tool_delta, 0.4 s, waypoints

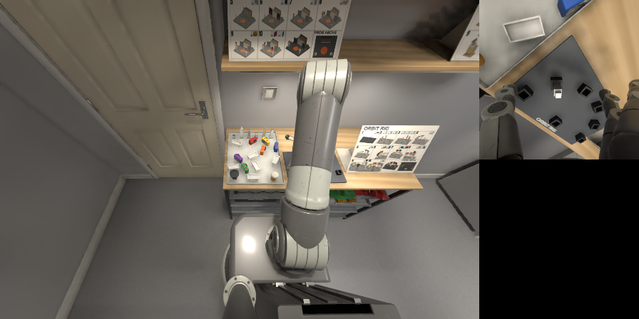R 354 813 552, 11 99 7, 63 -12 77, 152, tips 0 -93 176, 30 123 158, 0 90 178, -30 123 158. Base. Camera 897, 0 84 55, 100 0 0

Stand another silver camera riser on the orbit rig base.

R558526480504492555491t500510500i500501499m500491500r500502498 B500500500
